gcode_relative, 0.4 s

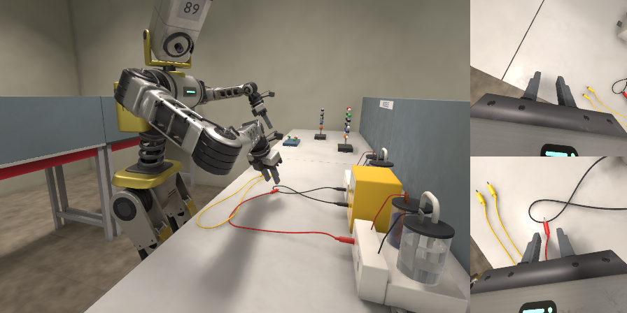R 395 28 62, 31 40 -86, 81 -59 2, 32. L 359 452 201, 50 5 -86, 10 -100 0, 32. Base. Camera 426 -839 350, -18 95 -23, 98 19 0

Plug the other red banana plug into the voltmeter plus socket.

T1 G91 G1 X-2.0 Y3.4 Z-8.2 A0.2 B0.0 C0.8 S32.0
